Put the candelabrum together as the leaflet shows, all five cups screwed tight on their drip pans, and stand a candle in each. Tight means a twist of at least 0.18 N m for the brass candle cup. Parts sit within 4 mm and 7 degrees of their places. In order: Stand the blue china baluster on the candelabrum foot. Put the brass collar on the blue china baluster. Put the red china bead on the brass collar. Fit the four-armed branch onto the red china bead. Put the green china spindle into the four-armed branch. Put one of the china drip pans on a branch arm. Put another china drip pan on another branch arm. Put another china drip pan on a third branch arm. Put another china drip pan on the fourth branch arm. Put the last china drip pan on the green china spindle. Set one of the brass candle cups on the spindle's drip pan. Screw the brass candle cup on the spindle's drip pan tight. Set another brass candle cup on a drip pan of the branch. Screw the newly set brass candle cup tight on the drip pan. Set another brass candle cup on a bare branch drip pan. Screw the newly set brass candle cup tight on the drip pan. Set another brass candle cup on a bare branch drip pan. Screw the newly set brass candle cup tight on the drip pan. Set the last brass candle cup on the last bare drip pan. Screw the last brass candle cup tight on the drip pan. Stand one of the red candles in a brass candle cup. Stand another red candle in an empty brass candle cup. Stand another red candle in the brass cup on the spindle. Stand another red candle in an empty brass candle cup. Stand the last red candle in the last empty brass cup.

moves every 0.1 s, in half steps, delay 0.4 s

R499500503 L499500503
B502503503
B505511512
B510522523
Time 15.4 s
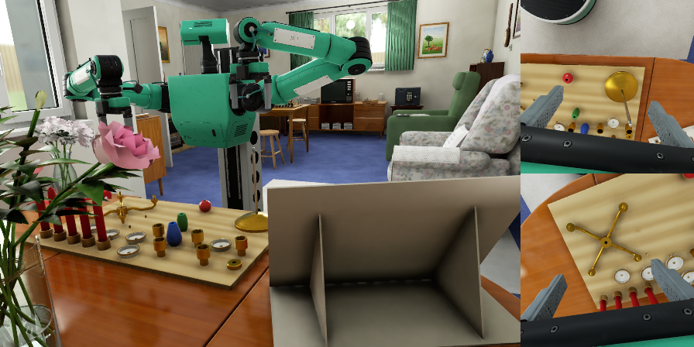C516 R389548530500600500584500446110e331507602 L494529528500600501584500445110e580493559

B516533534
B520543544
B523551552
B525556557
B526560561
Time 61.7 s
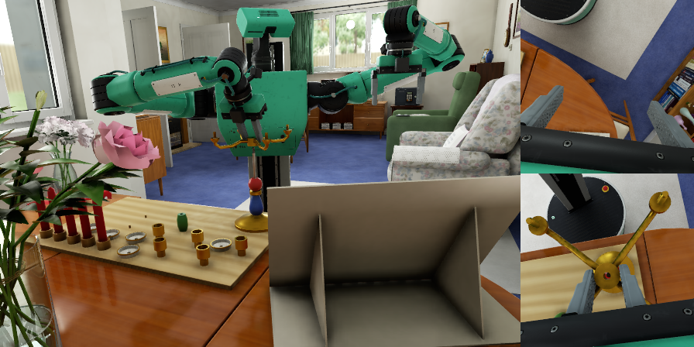C516 R495546496520588543591500459032e398513506 L597529507500600501599500489110e659493574

R499508503
R498510501
R496508502
R496508502
R497508504
R499504503
hold
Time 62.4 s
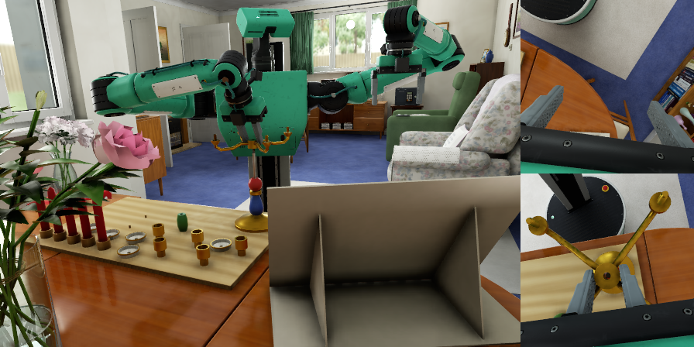C516 R495548496520588543591500459032e398514506 L597529507500600501599500489110e659493574

R498498501
hold
R496502502500502500500
R496518502
R497538504
R499556503
R499566503e501526497
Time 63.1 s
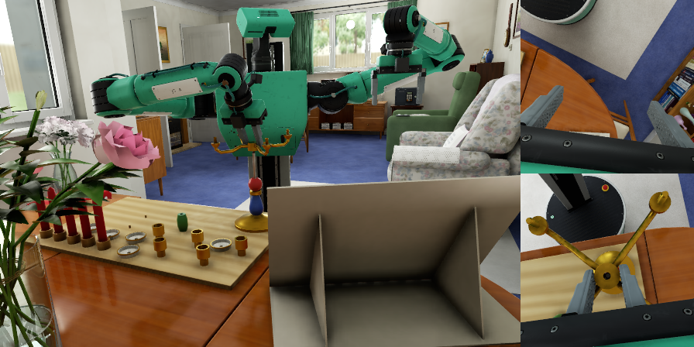C516 R495550496520588543591500459032e398515506 L597529507500600501599500489110e659493574

R496564502e499526498
R496554502e502522499
R496538502e504516498
R499524503e504508498
hold
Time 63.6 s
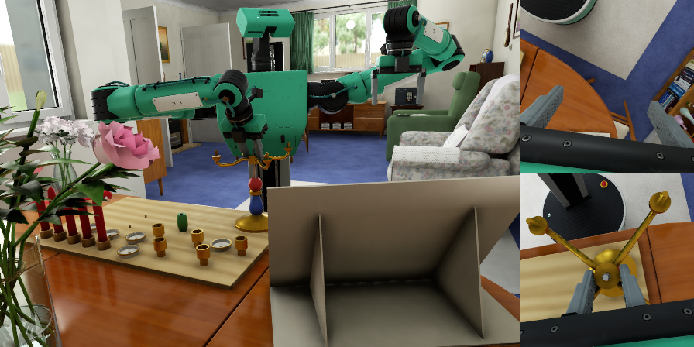C516 R495561496520588543591500458032e397521506 L597529507500600501599500489110e659493574

hold
hold
R496502502
R498498501
hold
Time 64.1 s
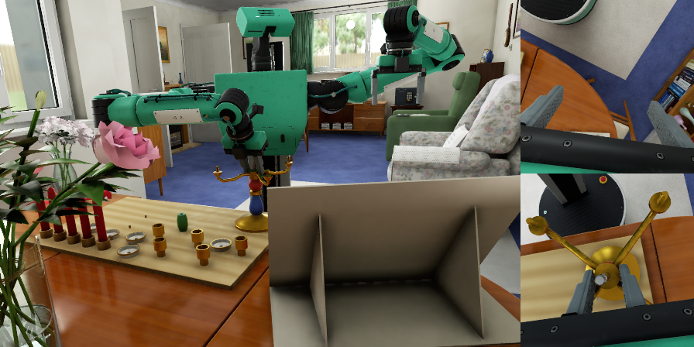C516 R495570496520588543591500458032e397525506 L597529508500600501599500489110e659493574

hold
hold
R499502503500500500518
hold
hold
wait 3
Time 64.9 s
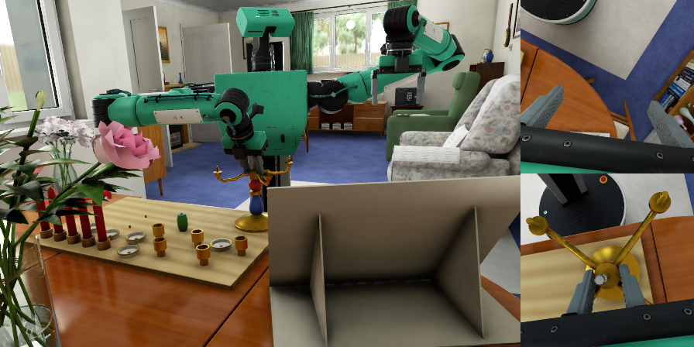C516 R495570496520588543591500458033e397525506 L597529507500600501599500489110e659493574

R491482491500500500496
R480464479
R466452459
R456450444
R445454436
R437466434
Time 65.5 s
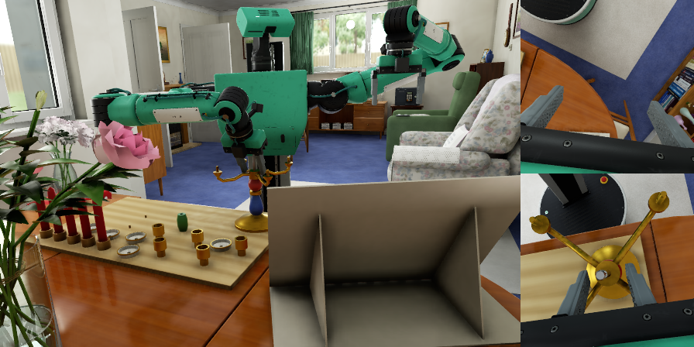C516 R494567494520588543591500458046e397524506 L597529507500600501599500489110e659493574

R428494443e484492509
R426526456e475504513
R426554476
R426568490
R426574506
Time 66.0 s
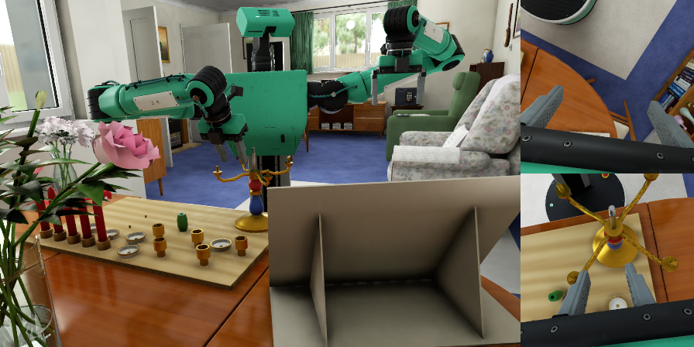C516 R481556479520588543591500458046e394519507 L597529507500600501599500489110e659493574

R426572515
R426570524
R427568528e453522539
R428566534e450514545
R431560537498498501500e454518545
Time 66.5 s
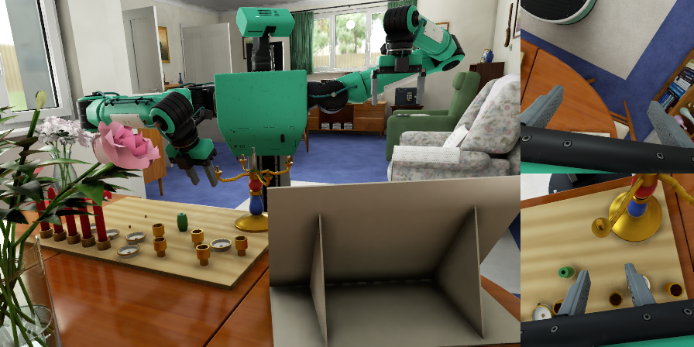C516 R464569474520588543591500458046e384526513 L597529507500600501599500489110e660493574

R445550532e464516538
R462534523
R480518513
hold
hold
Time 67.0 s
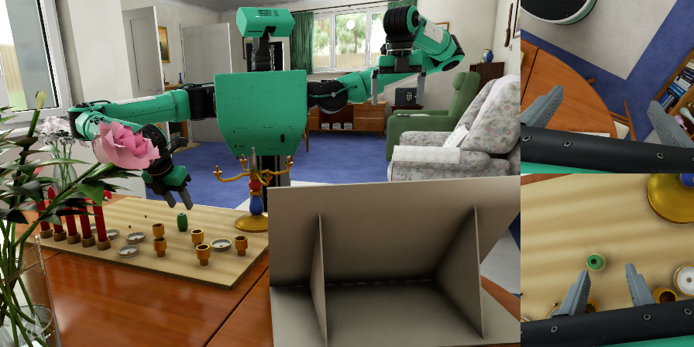C516 R445587481520588543591500459046e370533525 L597529507500600501599501489110e660493574

hold
hold
R504518507
R507532512501500502500
R509542516
R509542516
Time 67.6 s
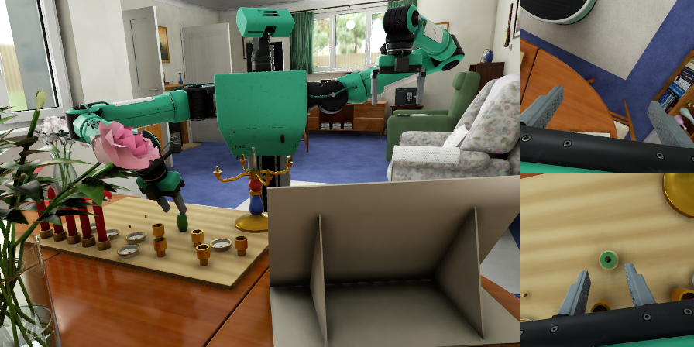C516 R440591484519588543591500459046e366534529 L597529507500600501599500489110e659493574

R507540517
R506530515
R503518510
hold
R498502501
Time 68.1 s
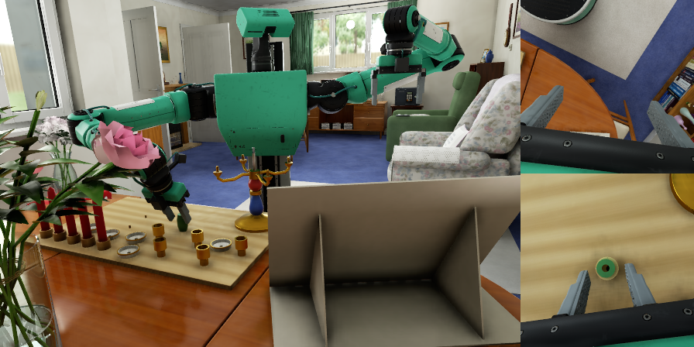C516 R442600487519588543591501459046e367538529 L597529507500600501599500489110e659493574

hold
R498502501500502500471
hold
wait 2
R501496502
R503478501499500498500
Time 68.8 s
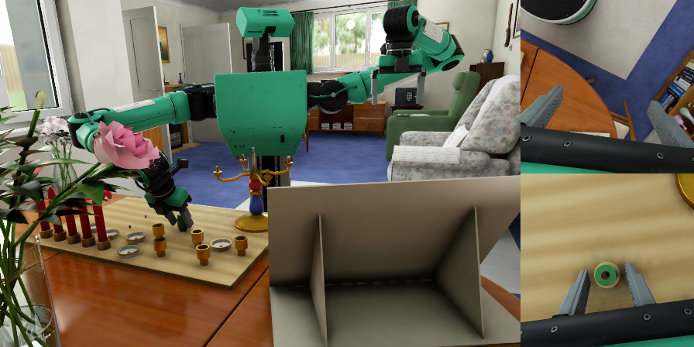C516 R442603489519588543591501459046e367540530 L597529507500600501599500489110e659493574

R505456502
R519434501
R533418503e511460483
R542410502e520452473
R542408502
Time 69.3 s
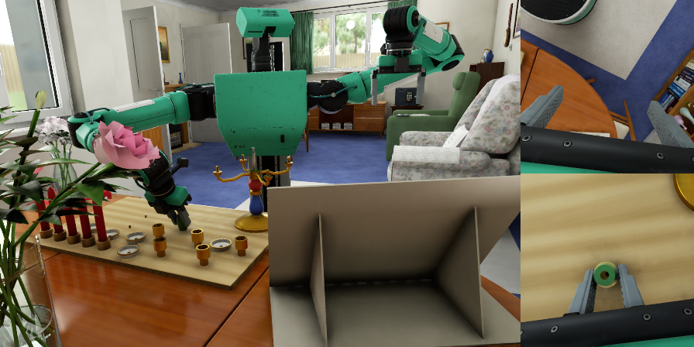C516 R443601489519588543591500458029e366539530 L597529507500600501599500489110e659493574

R542408502
R541406500
R541408500
R540408503
R545410503e532448476
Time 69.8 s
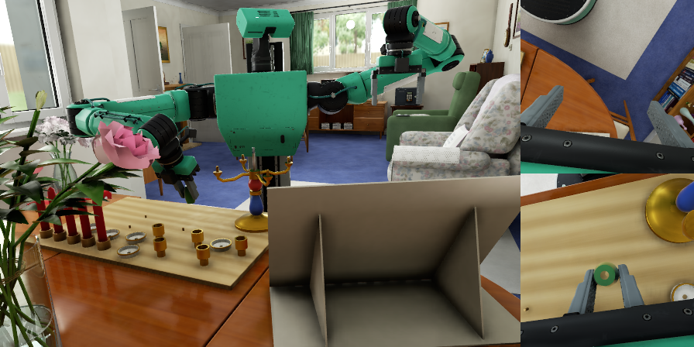C516 R450582489519588542591500458029e369530526 L597529508500600501599500489110e659494574

R551416502
R571438500501500497500
R588464503
R597482502
R594484502
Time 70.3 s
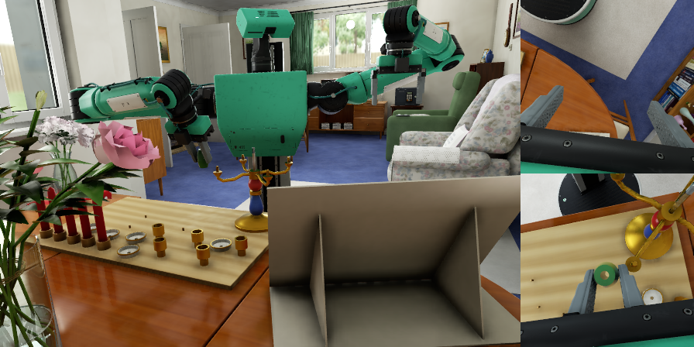C516 R462555489519588543591500458029e376519520 L597529507500600501599500489110e659493574

R576488502e563476469
R554492503e543484479
R526496502e524490489
Re510494497
R496502502500500500500
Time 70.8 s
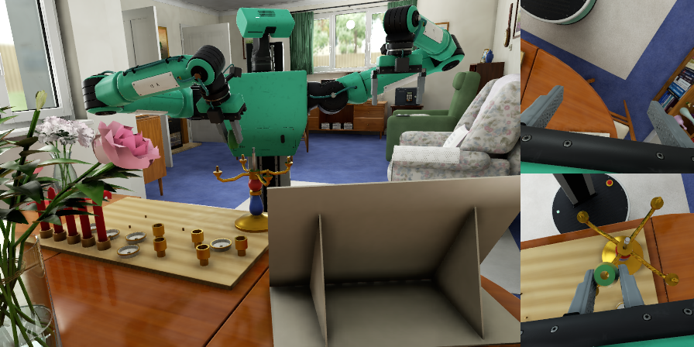C516 R485545489520588543591500459029e393513509 L597529507500600501599500489110e659493574

hold
R500500504
R507502517
R512506530
R512510535
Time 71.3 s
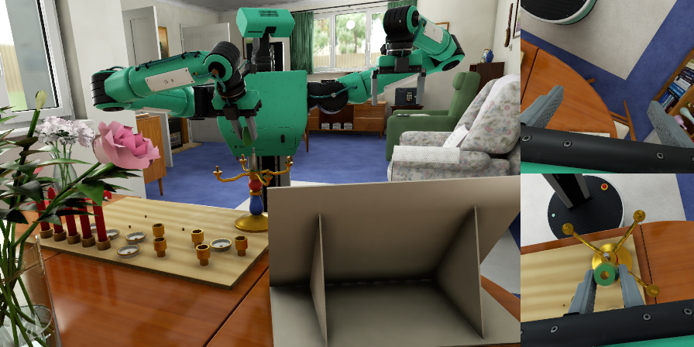C516 R492544489520588543591500458029e398510506 L597529507500600501599500489110e659493574

R511510528498500501500
R505508518
hold
hold
hold
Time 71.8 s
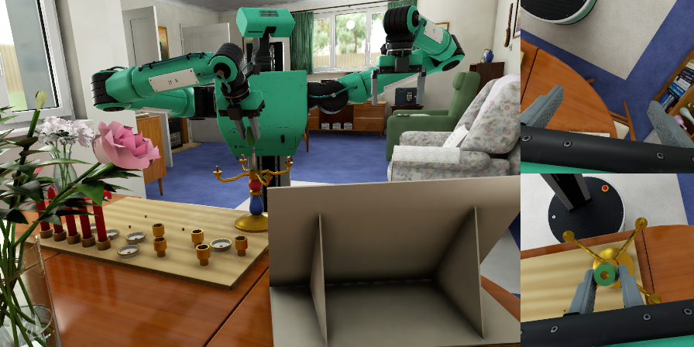C516 R494544493520588543591500459029e398511506 L597529507500600501599500489110e659493574

R498502501
R499506503
R499510503
R499512503
R498512501
R496512502
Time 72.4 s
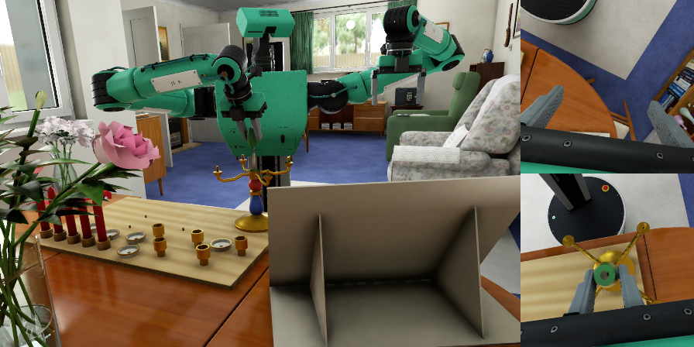C516 R495545495519589542591500459029e399511506 L597529507500600501599500489110e659493574

R496510502
hold
hold
R499500503
hold
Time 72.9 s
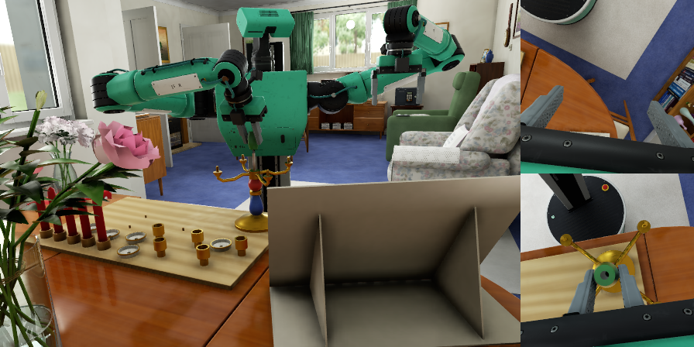C516 R495548495519588543591500459029e398512506 L597529507500600501599500489110e659493574

R499512503
R497534504502498499500
R497552504
R498560501
R498554501
R497538504
R499518503
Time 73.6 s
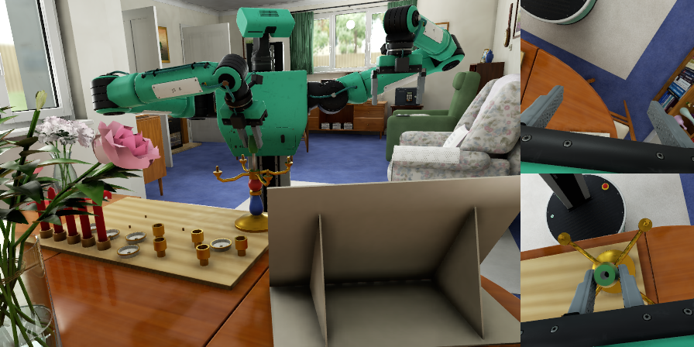C516 R495550495519589542591500459029e398514506 L597529508500600501599500489110e659493574

R498508501
hold
hold
R499500503
hold
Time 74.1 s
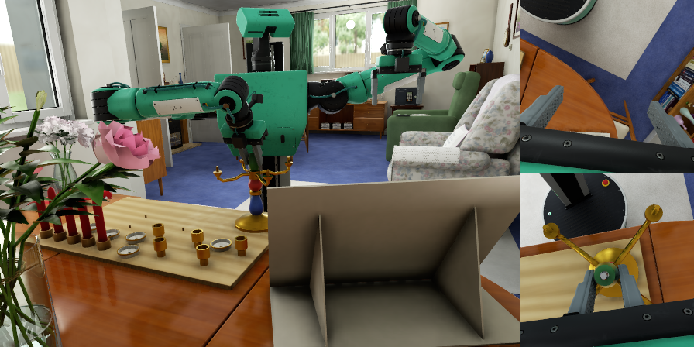C516 R495563496519588543591500459029e398521506 L597529507500600501599500489110e659493574

hold
R499500503
hold
hold
R499500503499500498517
hold
R499500503500500500500
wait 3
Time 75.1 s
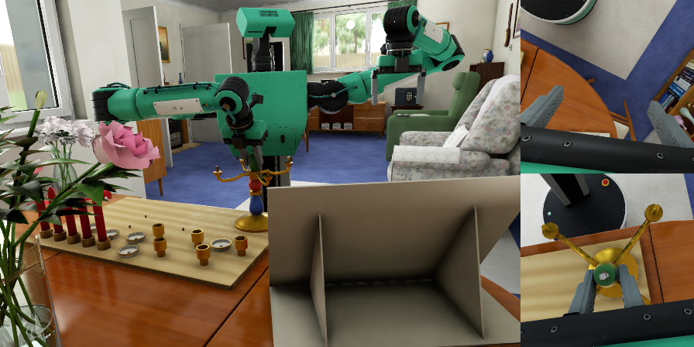C516 R495563496519588543591500459029e398521506 L597529507500600501599500489110e659493574

hold
hold
R496502502
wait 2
R498502501
hold
R497500499500500500503
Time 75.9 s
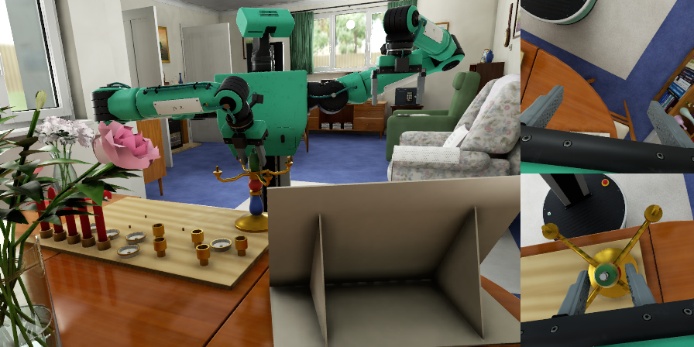C516 R495563496519588543591500459046e398521505 L597529507500600501599500489110e659493574

R490492485
R481486465497498499504
R470496444496484500500e512486496
R463516431492470502505
R462542434490458503500
R464562442488448504500
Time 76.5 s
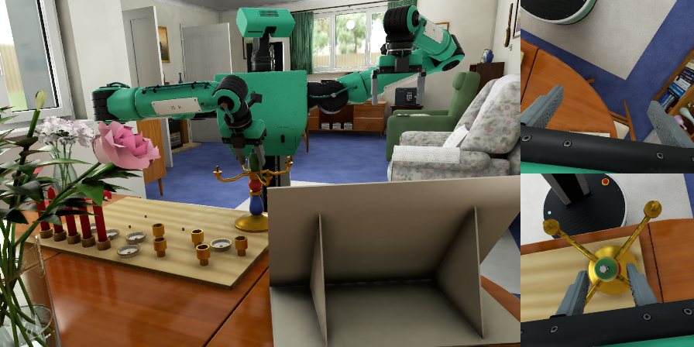C516 R494562493519588543591500459053e397521506 L597529507500600501599500489110e659493574

R464572447486444503500
R467572447485444501505
R467572447486444499500e522516490
R466572446485442497505e517514493 Le499492498
R466570446485444497500
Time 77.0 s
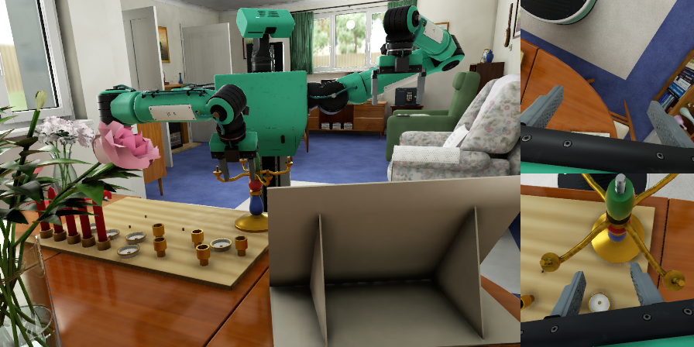C516 R485570476503591540600500492058e402522503 L597529507500600501599500489110e659493574

R468568449486446496500
R475554459489456497500
R482540471492468498500
R491522484495484498500
R495508496
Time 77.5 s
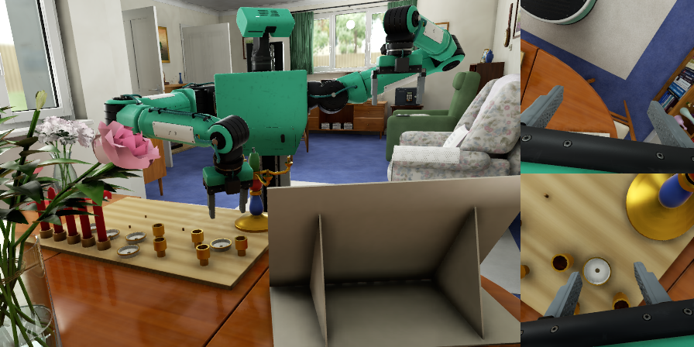C516 R477587463490595528593499537068e407528501 L597529508500600501599500489110e660493573

hold
hold
R498516505
R498530508
R495540512
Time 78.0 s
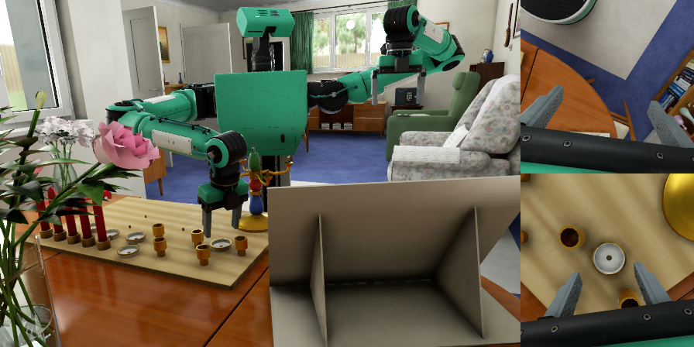C516 R474595456486597520581500558068e407532501 L597529507500600501599500489110e660493574

R493540513499500498500
R492536511e493512504
R495530507e498504501
R497518506
hold
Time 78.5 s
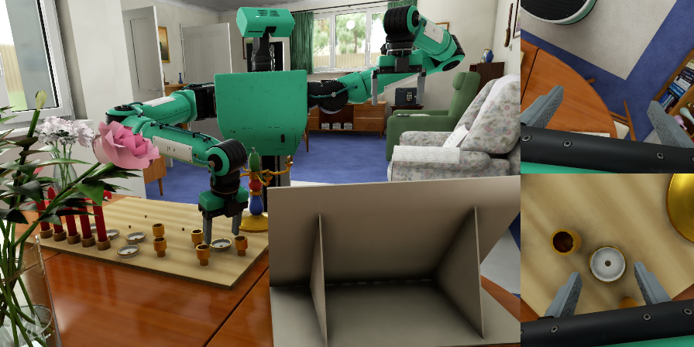C516 R473601458486597520581500558068e407534502 L597529507500600501599500489110e660493574

hold
hold
R500500500500500500473
hold
hold
hold
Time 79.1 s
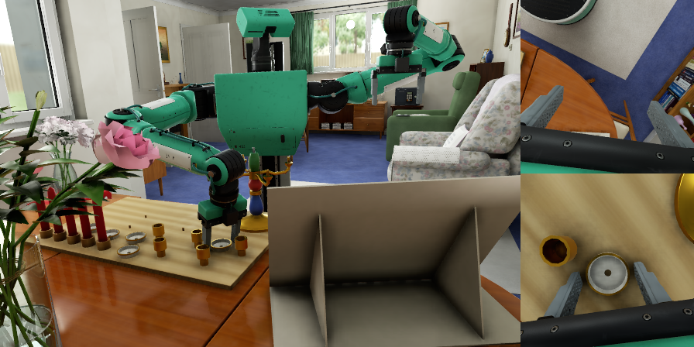C516 R472606459486597519581500558068e406536502 L597529507500600501599500489110e659493574

R497490504
R499468507500502500500
R501442515501506502500
R501422527501510502500
R502410533500514500500
R499408537500516500500e480450509 Le497490499
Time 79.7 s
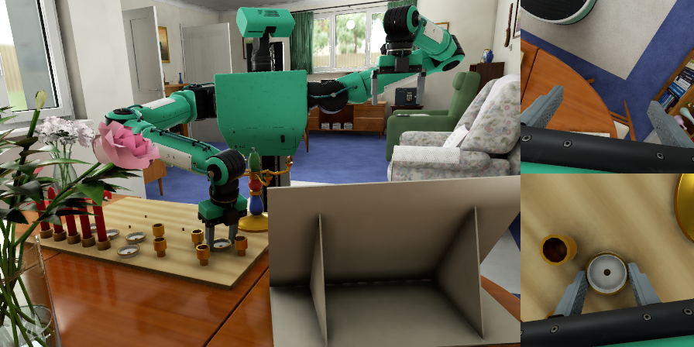C516 R473605459486597520581500558053e406536502 L597529507500600501599500489110e659493574

R500410538502516499500e483450507
R502408538502514499500e486450508
R501410536502514499500e487450509
R501412536500514500500e491434512
R501418531500514500500e493428513
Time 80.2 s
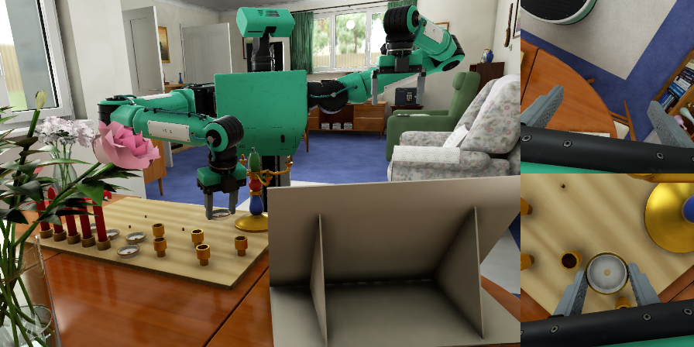C516 R473588464487597520586500551053e401527504 L597529507500600501599500489110e659493574

R503436526500512500500e497444511
R501462518
hold
hold
R498502501
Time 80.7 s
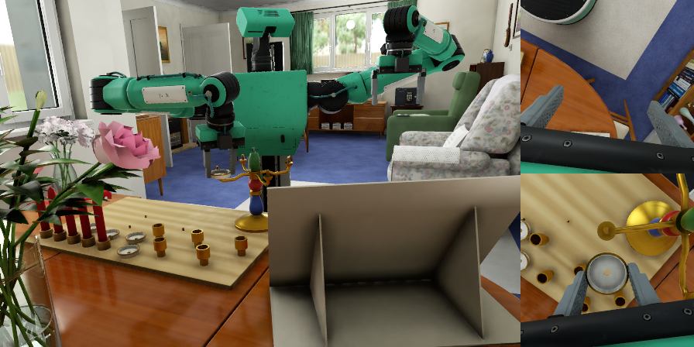C516 R474564473490597522592500539053e397512507 L597529507500600501599500489110e659493574

hold
R496502514
R487504534
R483508548500502500500
R483512548
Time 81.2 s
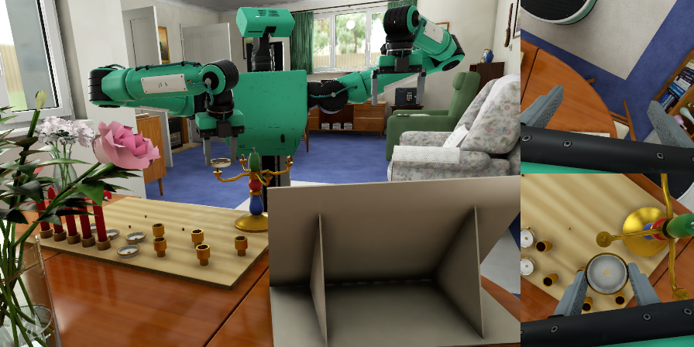C516 R474557476491597523593500536053e396508508 L597529507500600501599500489110e659493574

R488510536
R493506517502500499500
hold
hold
hold
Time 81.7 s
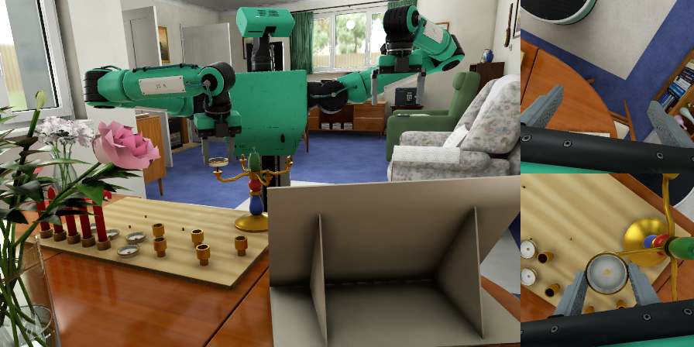C516 R471558484491597522594500535053e391509511 L597529508500600501599500489110e659493574

R497504504
R497508504
R498510501
R498510501
R498510501
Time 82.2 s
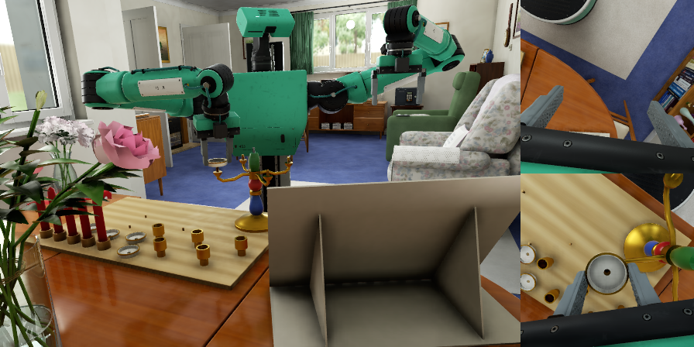C516 R471559486492597523594500535053e390510511 L597529507500600501599500489110e660493574

R499512503
R499512503
R499512503
R498510501
R496510502
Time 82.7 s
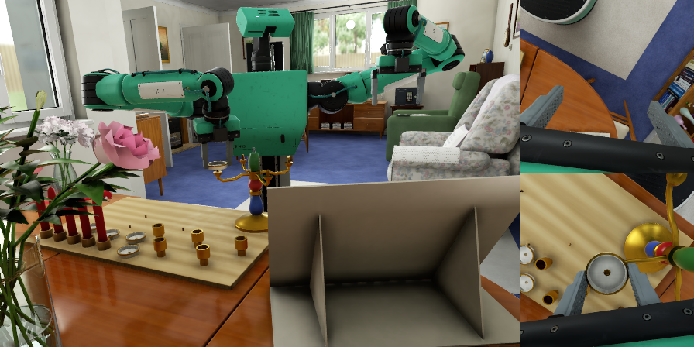C516 R471561486492597523594500535053e390511511 L597529507500600501599500489110e659493574

R496508502
R499506503
hold
hold
hold
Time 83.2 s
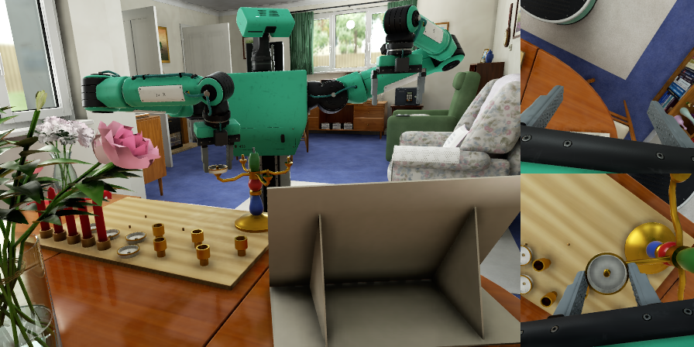C516 R470563486492597523594500535053e390512511 L597529507500600501599500489110e659493574

R498502501500500500515
hold
hold
hold
hold
hold
